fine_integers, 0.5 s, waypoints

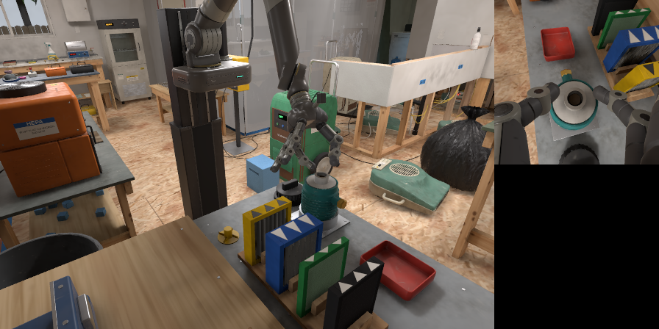R 712 -33 192, 70 -26 -66, -31 -95 4, 46, tips 0 -36 176, 30 118 163, 0 33 178, -30 123 158. Camera 1156 -592 536, -73 52 -45, 59 80 -4
71195,-3319,19171,26943,-4098,12003,4605,0,-3595,17563,3034,11761,16309,0,3340,17805,-3034,12342,15821

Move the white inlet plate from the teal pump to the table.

71104,-3337,15784,26953,-4103,11988,4671,0,-3628,17572,3034,12423,15660,0,3380,17813,-3034,12522,15694
